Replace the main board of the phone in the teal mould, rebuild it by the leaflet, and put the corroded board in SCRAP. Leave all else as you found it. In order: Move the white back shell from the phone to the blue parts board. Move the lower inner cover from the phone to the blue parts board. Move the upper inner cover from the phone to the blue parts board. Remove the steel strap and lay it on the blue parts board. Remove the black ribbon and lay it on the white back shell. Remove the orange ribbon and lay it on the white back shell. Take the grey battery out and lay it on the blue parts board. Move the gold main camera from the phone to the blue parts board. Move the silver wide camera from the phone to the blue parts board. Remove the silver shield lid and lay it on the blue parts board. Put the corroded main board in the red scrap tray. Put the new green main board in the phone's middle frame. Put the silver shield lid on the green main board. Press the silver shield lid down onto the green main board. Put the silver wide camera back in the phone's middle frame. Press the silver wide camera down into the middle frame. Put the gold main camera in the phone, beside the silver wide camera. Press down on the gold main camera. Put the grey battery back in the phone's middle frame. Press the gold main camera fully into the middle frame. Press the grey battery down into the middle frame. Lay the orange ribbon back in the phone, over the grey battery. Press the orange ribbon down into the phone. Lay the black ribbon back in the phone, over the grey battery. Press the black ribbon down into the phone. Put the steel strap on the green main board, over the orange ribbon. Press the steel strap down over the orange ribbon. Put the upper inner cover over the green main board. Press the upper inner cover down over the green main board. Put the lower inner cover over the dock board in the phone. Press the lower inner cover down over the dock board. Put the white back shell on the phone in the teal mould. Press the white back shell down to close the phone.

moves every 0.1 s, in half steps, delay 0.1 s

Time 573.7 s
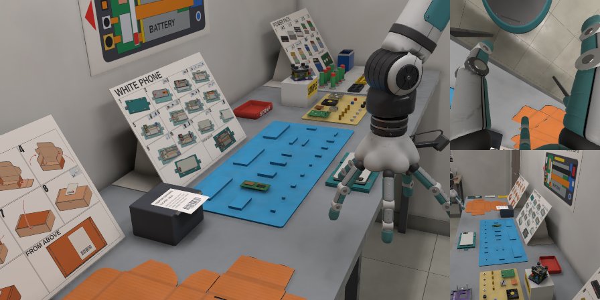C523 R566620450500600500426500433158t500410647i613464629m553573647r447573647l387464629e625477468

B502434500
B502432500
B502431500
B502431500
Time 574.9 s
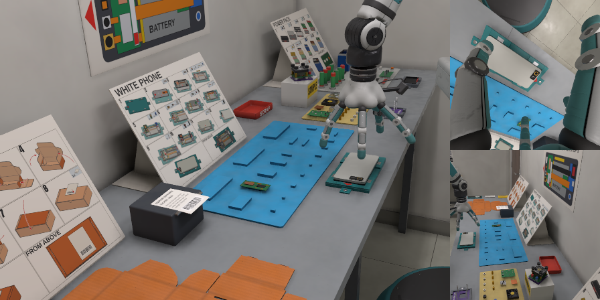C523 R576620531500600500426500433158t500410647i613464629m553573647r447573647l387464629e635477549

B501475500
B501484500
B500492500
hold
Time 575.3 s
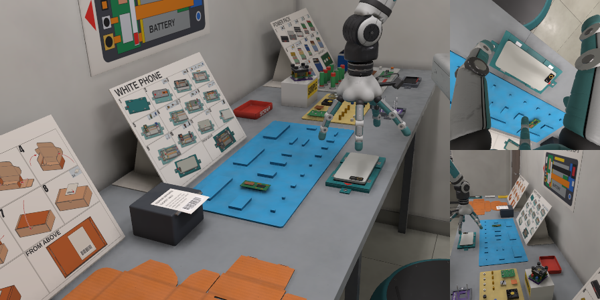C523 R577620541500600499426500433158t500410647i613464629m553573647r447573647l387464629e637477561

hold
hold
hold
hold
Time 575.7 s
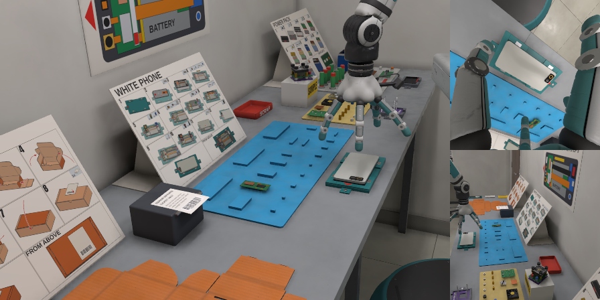C523 R577620541500600500426500433158t500410647i613464629m553573647r447573647l387464629e637477561

R501502502500512500500t500503500m499498500r501498500
R501506502499528502500t500506500m497495500r503495500
R499510504501544502500t500509500m495493500r505493500
R498512506501554502500t500510500m494492500r506492500
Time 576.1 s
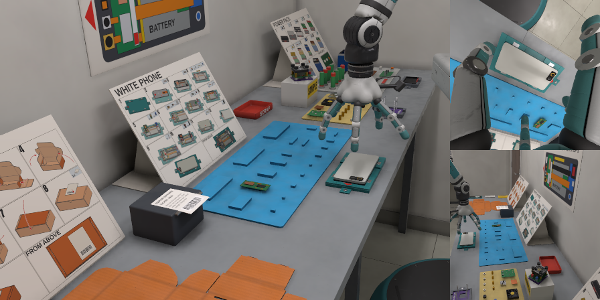C523 R577621541499600500417499444155t500415647i613464629m551569647r449569647l387464629e637477561

R496516505501562504500t500510500m494492500r506492500
R498518506499568504500t500507500m494491500r506491500
R498518506499572504500t500505500m494491500r506491500
R498516506499570504500t500505500m493491500r507491500
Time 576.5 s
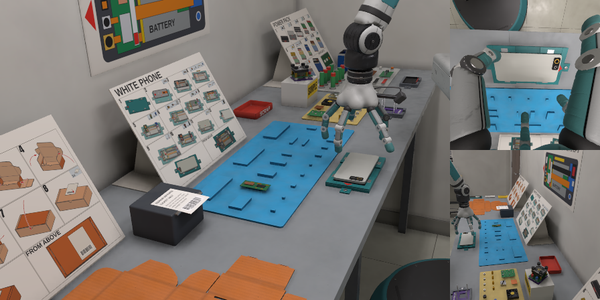C523 R576625542497600501401497490131t500426647i613464629m543559647r457559647l387464629e634479560

R499516504499566504500t500506500m497497500r503497500
R498516506499560504500t500507500m497497500r503497500
R499516504499546504500t500501500m498498500r502498500
R499514504499532504500t500512500i499500502m491487499r509487499l501500502
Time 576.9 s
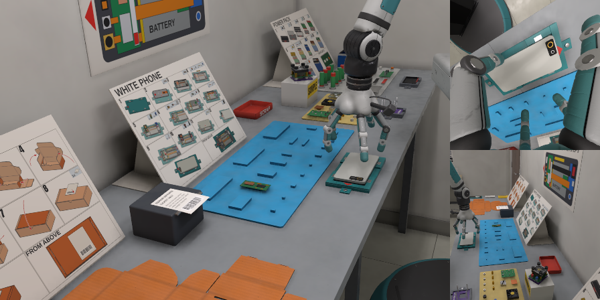C523 R575629543496600502407495537116t500433647i613464629m538553647r462553647l387464629e630480559

R501508502499516502500t500499500i500500501m499499500r501499500l500500501
Rt500501500
Rt500498499
hold
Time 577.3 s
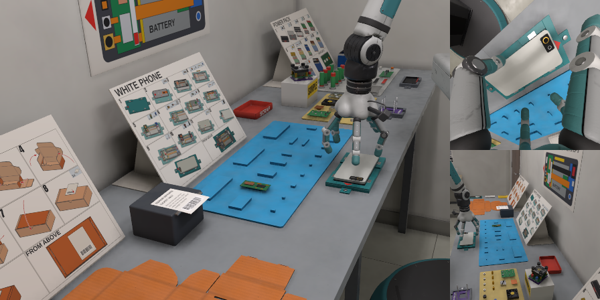C523 R575631543495600502412494547109t500435647i613463629m536550647r464550647l387463629e629481559

hold
Ri501500499l499500499
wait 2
R503514497i502499498l498499498
R504530493
R504538495
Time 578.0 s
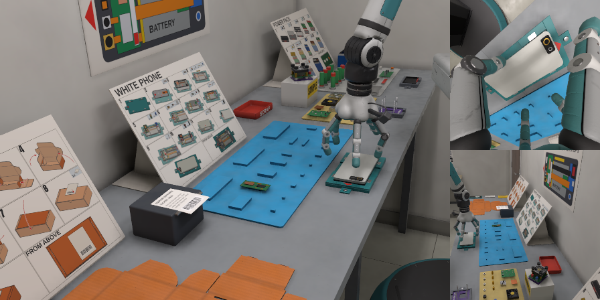C523 R575633542495600502412494547110t500437646i612464630m537551647r463551647l388464630e628482558

R503536497i501500499l499500499
R504528499
R504518501
R501512502
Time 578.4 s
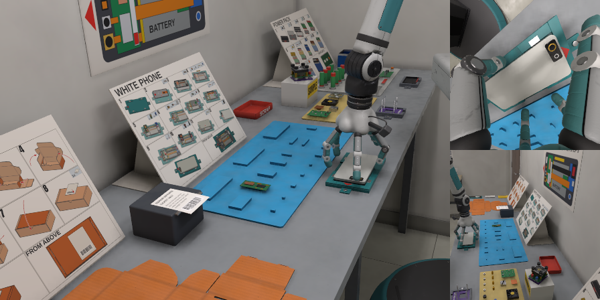C523 R576640541495600503412494546110t500437646i613464629m537551647r463551647l387464629e621486555

R501506502
R502502501
R502500501
hold
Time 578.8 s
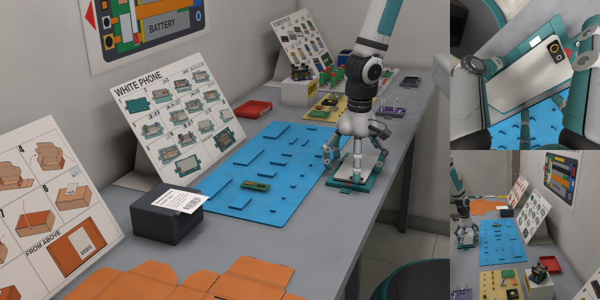C523 R575642541495600502412494546110t500437646i613464629m537551647r463551647l387464629e619487555

hold
R501500502
hold
R502500501
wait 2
R501500502
R501502502t500500501
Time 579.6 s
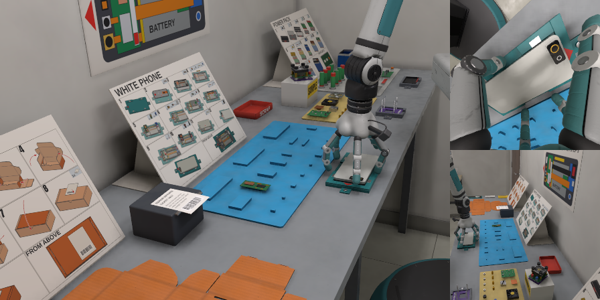C523 R575642541495600502412494546110t500437646i613464629m537551647r463551647l387464629e619487554

hold
hold
hold
R502498501t500501500m500499500r500499500
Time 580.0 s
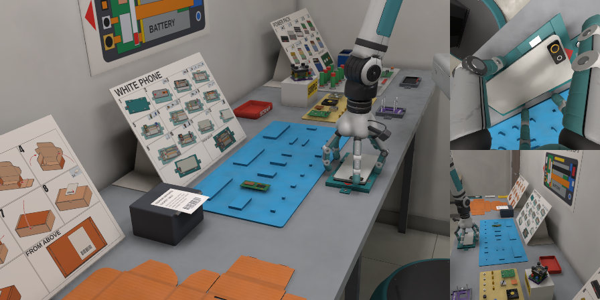C523 R575642541495600502412495546110t500437647i613464629m537551647r463551647l387464629e619487555

R502496501501500502500t500504500m498496500r502496500
R501496502t500508500m495493500r505493500
Rt500510500m494491500r506491500
R501498502t500499500m493491500r507491500
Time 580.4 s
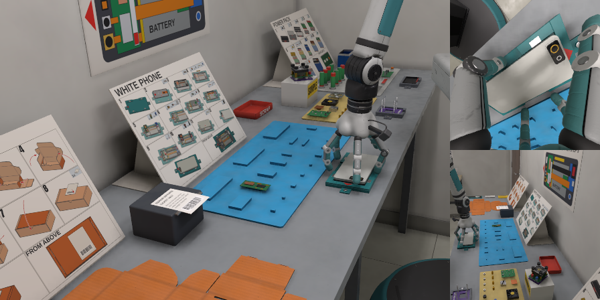C523 R575642541495600503412494546105t500438647i613464629m535548647r465548647l387464629e619487554

Rm493491500r507491500
Rm493490500r507490500
Rm493490500r507490500
Rm493490500r507490500
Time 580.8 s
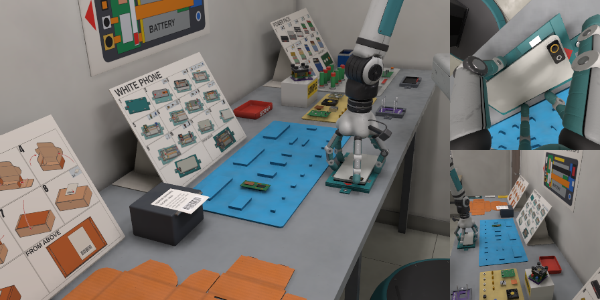C523 R575642541494600503412494546088t500437647i613464629m527537647r473537647l387464629e619487555

Rt500503500i499500500m499499499r501499499l501500500
Rt500508499i497501503m498498498r502498498l503501503
Rt500512499i494502505m497495497r503496497l506502505
R502500501499500498500t500512499i494502505r504494498l506502505
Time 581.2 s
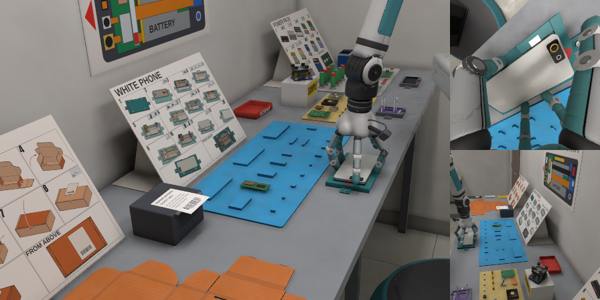C523 R575642541494600503412494546079t500437647i612464630m523533647r477533647l388464630e619487555

Ri494502505l506502505
R499500502497500497500i494502505l506502505
R501500502497500495500i494502505l506502505
R501502502497500495500i494502504l506502504
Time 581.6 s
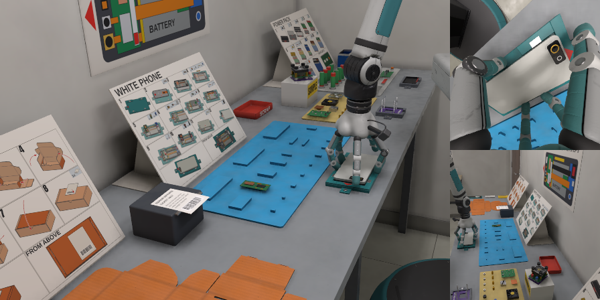C523 R575642541496600501411496546078t500438646i605466636m522533646r478533646l395466636e619487555

R501502502497500495500t500510499i494502504m497493498r503493498l506502504
R502502501497500495500t500509499i494502504m496493498r504493498l506502504
R504504501i493502504l507502504
R504504501499500498500m497493499
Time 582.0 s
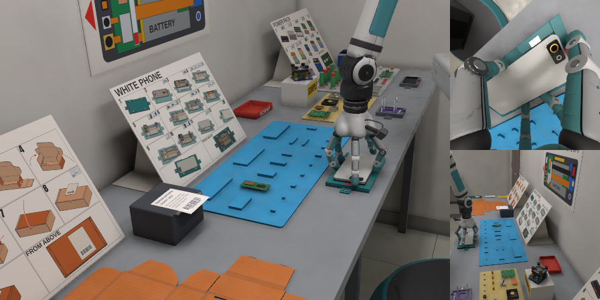C523 R575643541500600500411500546073t500442646i598468641m521532645r479532646l402468641e617488555

R504502501
Ri497501501l503501501
hold
Rt500510499i497501501r503494499l503501501
hold
Rt500512499m497492498r503492498
R504502501500500500500t500516498m495489497r506489497
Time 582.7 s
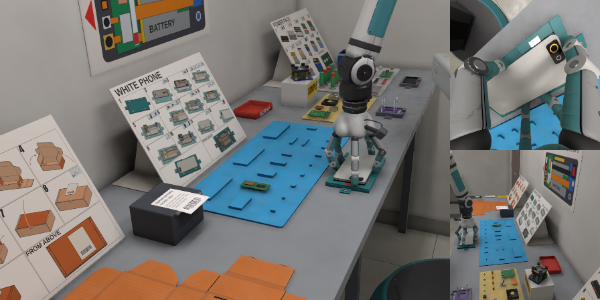C523 R575643541501600499411501546073t500442646i592470644m521532646r479531646l409471644e617488555

Rt500517498m495488497
R504500501499500502500m494488496r506488496
Rt500517497i497501502l502500501
R504500501
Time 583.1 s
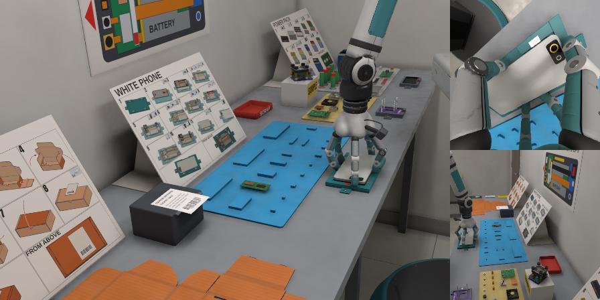C523 R575643541500600500411500547072t500443646i592470643m520531646r480531646l409471644e617488555

R504496501
R504494501
R504494501500500500500m496487496
R504490501
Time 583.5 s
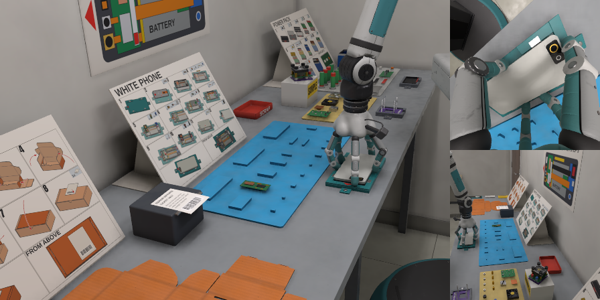C523 R575642541500600500411500546072t500443646i592471644m520531646r480531646l410471644e618488555

R503488503
R503488503
R502492501
R500484500
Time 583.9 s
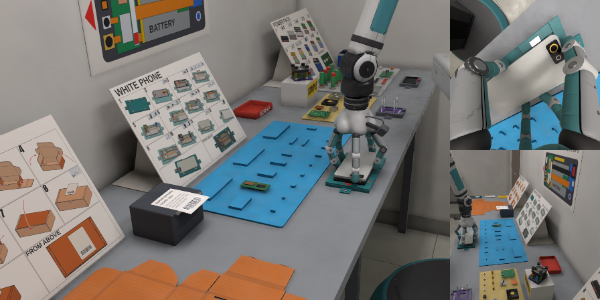C523 R576641542500600500411500546072t500443646i592471644m520531646r480531646l410471645e619487556

R502472501
R503460503r505487496
R501456502
R501470502
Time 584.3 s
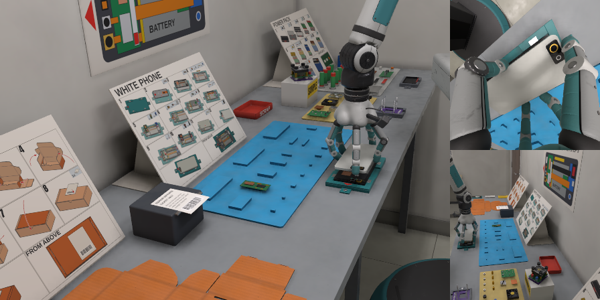C523 R575634541499600500411500546072t500443646i592471644m520531646r480531646l410471645e624484557

hold
hold
hold
R502498501
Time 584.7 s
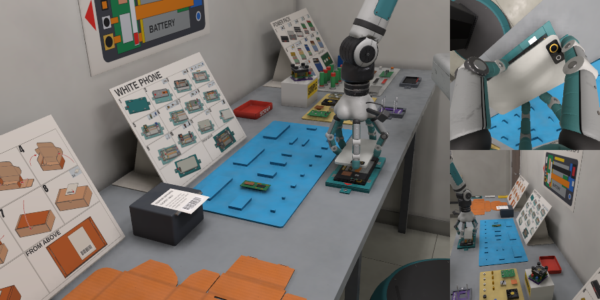C523 R575632541500600500411500546072t500443646i592471644m520531646r480531646l410471645e626482558

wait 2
R489498518
R470498537m497486496r504487496
R454500557502500499500
R442498571
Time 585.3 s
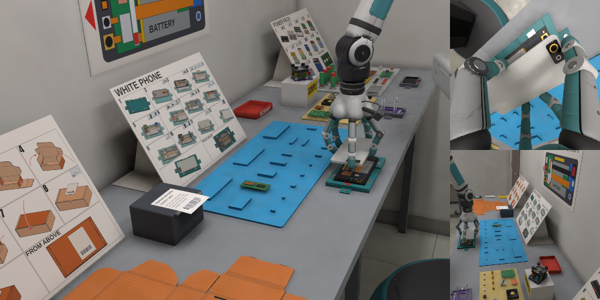C523 R572632545500600500411500546072t500443646i592471644m520531646r480531646l410471645e625483560

R430498582502502499500
R426498591502502499500
R423498592
R423498592504500499500
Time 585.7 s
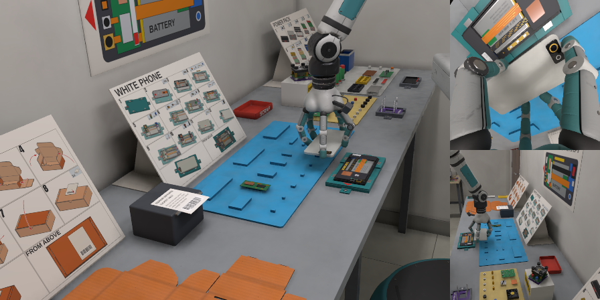C523 R557632562501600501412501547072t500442646i592471644m521531646r479531646l410471645e617487567

R423498592
R423498592504502501500
R423498592504502501500
R426502591
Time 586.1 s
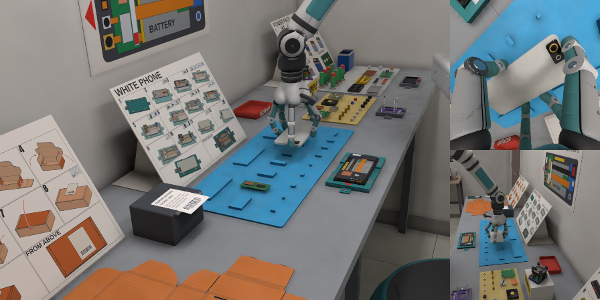C523 R540632583502600503412501548072t500442646i592471644m521531646r479531646l410471645e607494576

R435514579502500499500
R451530563
R471542535
R492544512
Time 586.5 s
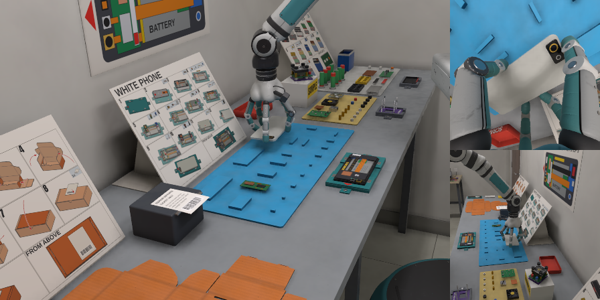C523 R525635600504600504412501548072t500442646i592471644m521531646r479531646l410471645e598505584

R502532501
R502518501501500502500
R502510501
R502512499r503487497
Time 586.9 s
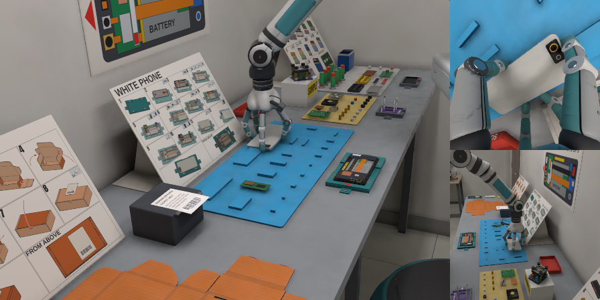C523 R524642602503600504412500548072t500442646i592470644m521531646r480531646l410471645e595509585

R502512499
hold
hold
hold
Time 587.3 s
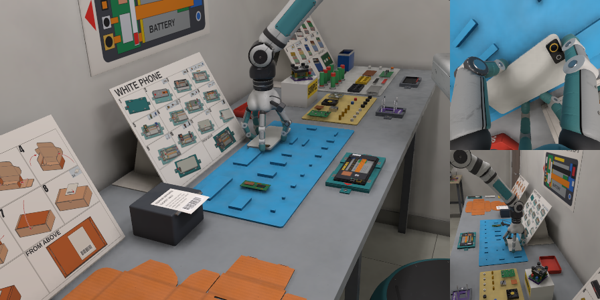C523 R523643602502600502412501548072t500442646i593469643m521530646r479530646l411471645e595510586

Rt500509499i498501501m498493498r502493498
Rt500501500i500501500m500499500r501500500
Rt500499500i500501500m500501500r500501500
Ri500501500m501501500r499501500
Rt500499500m501501500
Rr499501500
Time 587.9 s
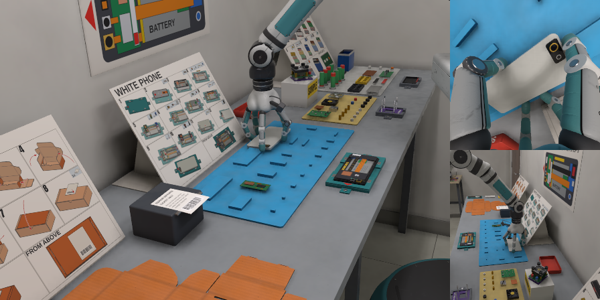C523 R523643602502600502412501548076t500440646i593468643m522532646r479532647l411470645e595510586

Rt500496500m503504500r496504500l498500499
Rt500492500i509498495m508509500r492509500l490497494
Rt500490500i517496489m512515500r488514500l482495489
Rt500491500i516497490m513516500r487516500l485495490
Rt500495500i513498491m512515501l486496490
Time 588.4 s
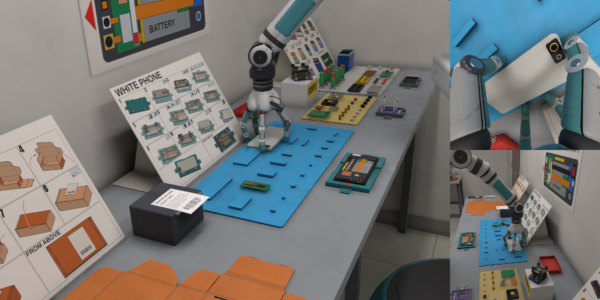C523 R524643602502600503412501548093t500432646i599467639m527538646r472540647l402468640e595510586

Rt500499500i507498494m514516501
Rt500501500m513516501
Ri501499499m514517501l497499498
R502502499i501499499m513516500
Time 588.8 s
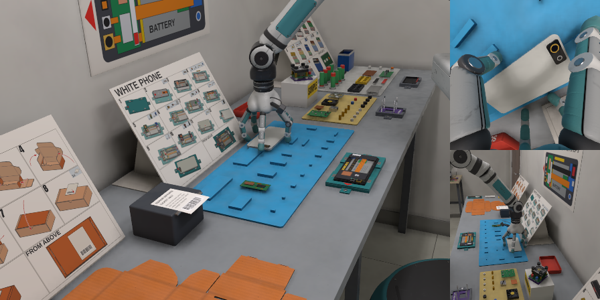C523 R524643602502600505412499548110t500429646i612464630m532545645r463551647l389464631e595510585

R502498499t500501500m513516500
R502488499t500502500m501502500
R504476499m495494501l498499498
R504468499t500502500m493492501l498499498
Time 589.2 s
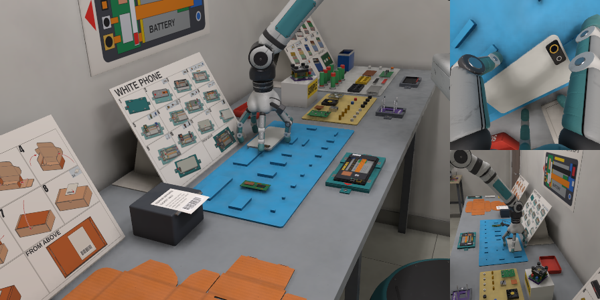C523 R524643601503600505412500548123t500430646i613463629m544560646r463551647l389464631e595510585

R502462501t500502500m495494500
R502468501t500503500
hold
Rt500503500
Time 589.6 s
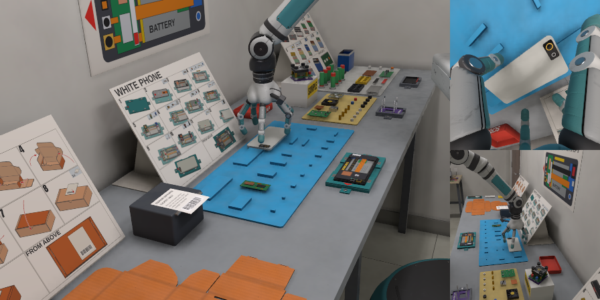C523 R524636601503600505412500548114t500432646i613463629m538552647r463551647l387463629e598506584

Rt500503500
R501498502
Rt500500501m501501500r499501500
Rt500493502m505506501r495506501
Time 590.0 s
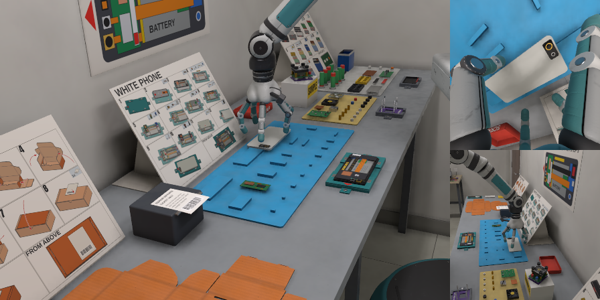C523 R524636601503600505412500548111t500436646i613463629m537552646r463551647l387463629e598506584

Rt500487502m510514501r490514501
Rt500478500m511515501r487518500
Rm511515499r489516499
Rt500489499
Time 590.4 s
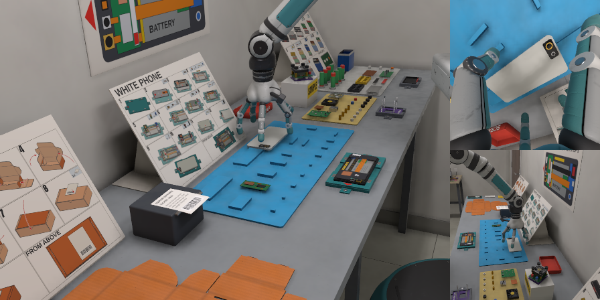C523 R524636601503600505412500548148t500418648i613463629m548566648r452567648l387463629e598506584

Rt500495499
hold
R502498501
R510498495500494500500t500507500m498497500r502497500
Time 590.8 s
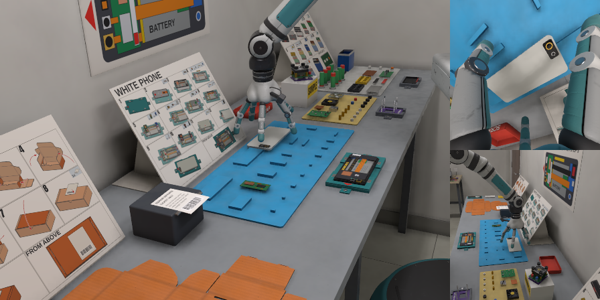C523 R524636601503600505412500548158t500410647i613463629m553573646r447573647l387463629e598506584

R526496483500484500500t500510500m496494500r504494500
R544496469498470499500t500511500m494492500r506492500
R563494456496458499500t500509500m494491500r506491500
R576494445496448499500t500507500m494491500r506491500
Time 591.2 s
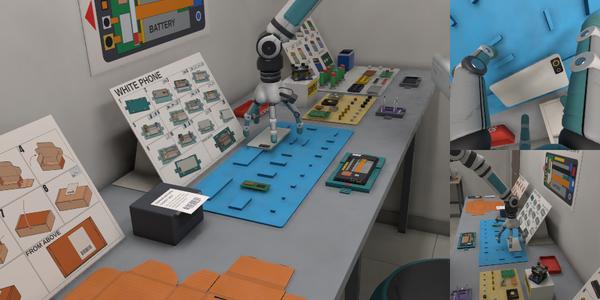C523 R531635596502600505405501532145t500421647i613463629m548565647r452566647l387463629e600502582

R585492437496440499500t500505500m494491500r506491500
R590492434496436499500t500505500m493491500r506492500
R592494433496434499500t500505500m493491500r506492500
R592494433497436497500t500506500m493491500r506492500
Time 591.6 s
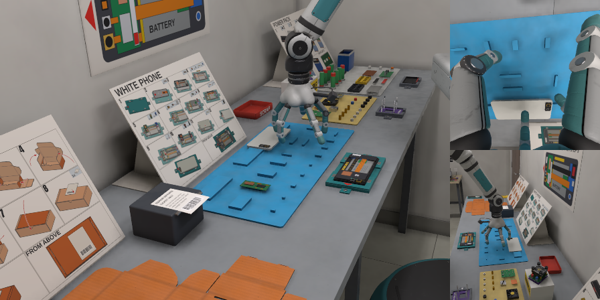C523 R549634582501600503401501486123t500428647i613463629m540555647r460556647l387463629e610492576

R592494435497436497500t500507500m493491500r506491500
R592494435496434499500t500508500m493491500r506491500
R594492434496436499500t500508500m493490500r506491500
R589492436496440499500t500508500m493490500r507491500
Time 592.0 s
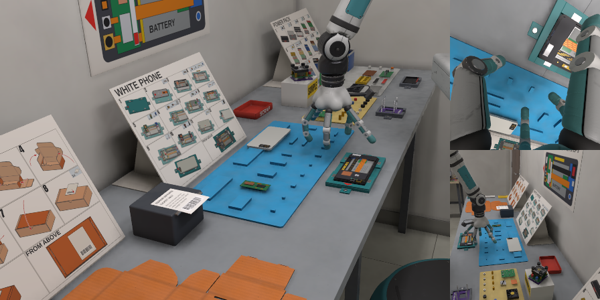C523 R569633567500600502420501440100t500437647i613463629m532544647r467546647l387463629e621484570

R579494444496444499500t500508500m493490496r507491499
R565498454498454499500t500508500m493490492r507490495
R549504468498466499500t500509500m493491489r507490491
R528506481498480499500t500510499m494492489r507491488
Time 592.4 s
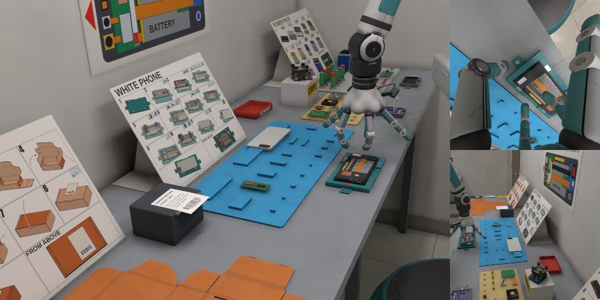C523 R585632555500600501449501414074t500447647i613463629m523531641r475534644l387463629e630479565

R512502493t500511495m494492493r506492490
Rt500512492m494491497r506492494
Rt500511489r506492497
Rt500510490r504495499
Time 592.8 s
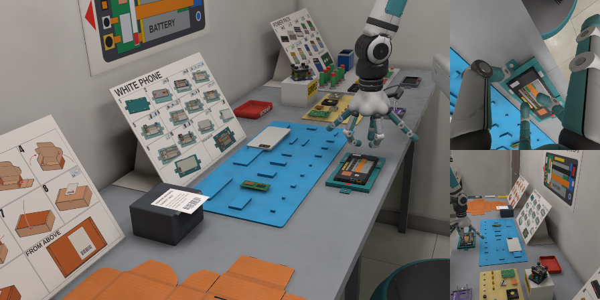C523 R588633554500600500454500411047t500461641i613463629m516522633r483524633l387463629e631479564

Rt500510493r503496499
Rt500509497r501498500
Rt500507499
Rt500496501m498498498r501498499l501500500
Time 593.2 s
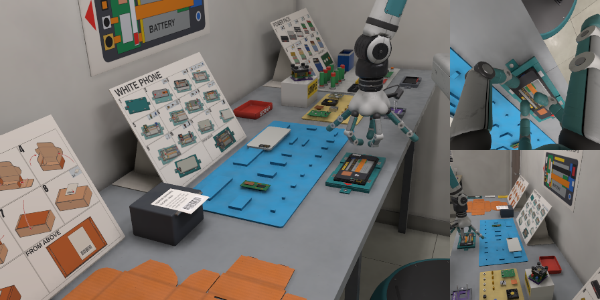C523 R588633554500600500454500411033t500473633i613463629m514519633r486519632l387463629e631479564

Rt500504496i498501502m494493494r506493495l503501502
Rt500503500i500501500m500501500r500500501l500500499
Rm501502502r499502502l498500499
Ri501500499m503504503l498500499
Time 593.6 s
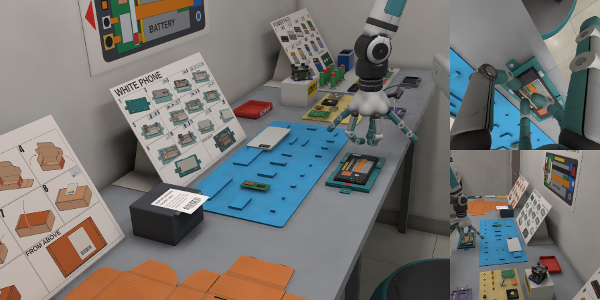C523 R588633554500600500454500411026t500476632i612464630m511516630r489516631l389464630e631479564

Rl499500500
hold
hold
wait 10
R499514504499498502500
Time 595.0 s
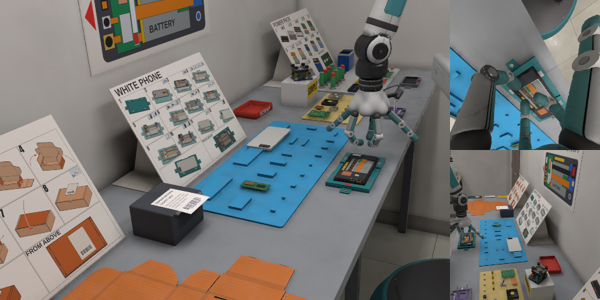C523 R588633554500600500454500411030t500477633i613464629m513519633r487519633l387463629e631479564

R496530505
R494538505500498500500
R497538503
R501528502
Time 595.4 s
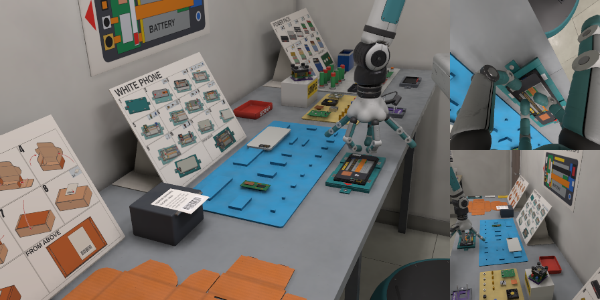C523 R586639554500600500455500411030t500477633i613464629m513519633r487519633l387463629e625482563

R502518501
R502510501
R501506502
R503504503
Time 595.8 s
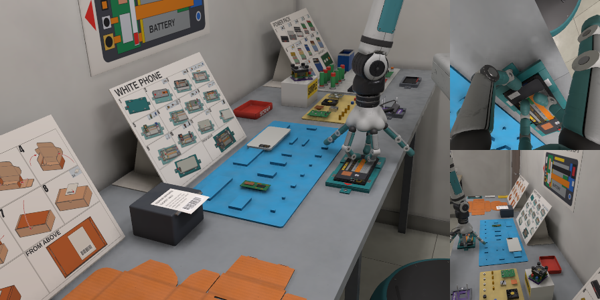C523 R586644554500600500455500411030t500477633i613464629m514519632r487518632l387463629e620485561

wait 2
Rt500504500m498498501r501498501
Rt500505500m497497501r502496501
Rt500505500
Rt500505500m497497501r502497501
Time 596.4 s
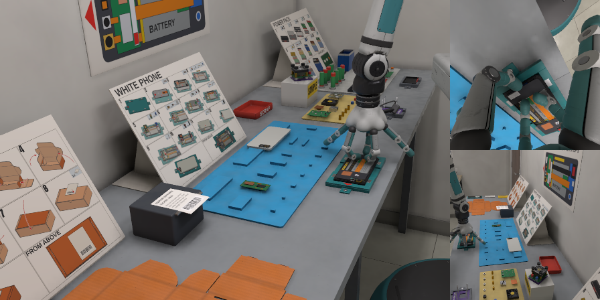C523 R586644554500600500455500411025t500480633i613464629m512517632r488517632l387463629e620485561

Rt500501500m499499501
Rt500502498i498500502m499499499r501499499l501500501
Rt500503497i494501505m498498498r502497498l505501504
Rm498497499l507502506
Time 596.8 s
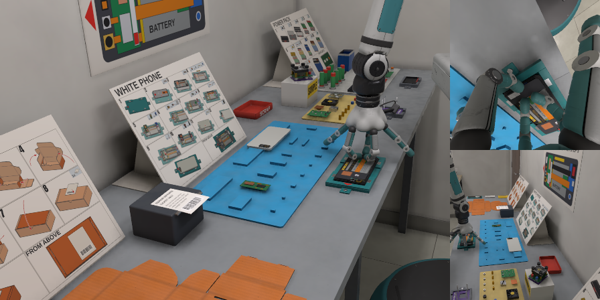C523 R586644554500600500455500411019t500483633i613464629m511515632r489515632l387463629e620485561

Ri494502505
Ri494502505l506502505
R502496501i494502505l506502505
Ri494502505l506502505
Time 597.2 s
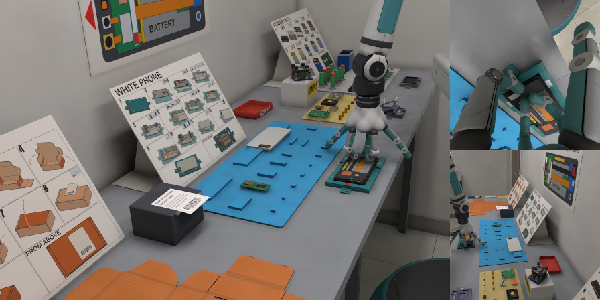C523 R586644554500600500455500411014t500485632i606465635m509512630r491512630l394465635e620485562

R502494501t500503499
Ri498501501l501500500
R502494501i501500499
R502488501r501499501
